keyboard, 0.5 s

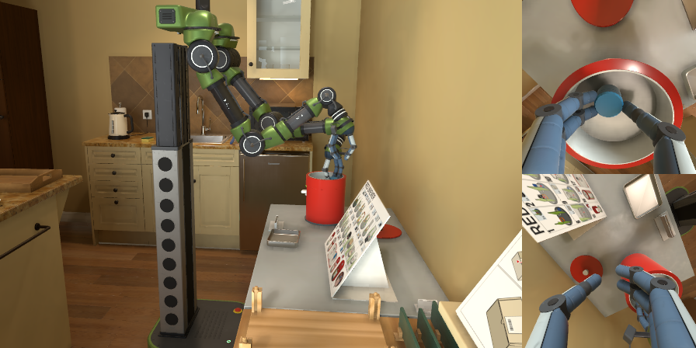R 321 323 1696, 1 100 0, -84 1 54, 20, tips 0 -19 146, 12 18 147, -12 18 147. L 316 454 1873, 0 100 0, -73 0 -68, 31, tips 0 25 145, 12 -24 147, -12 -22 146. Base. Camera 656, 0 23 97, 100 -1 0

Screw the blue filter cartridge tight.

R> d34 w6 q3 j1 z22 thumb 0 -12 0 index 0 11 0 middle 0 11 0 L> r1 z2 thumb 0 14 3 index 0 -12 3 middle 0 -10 2
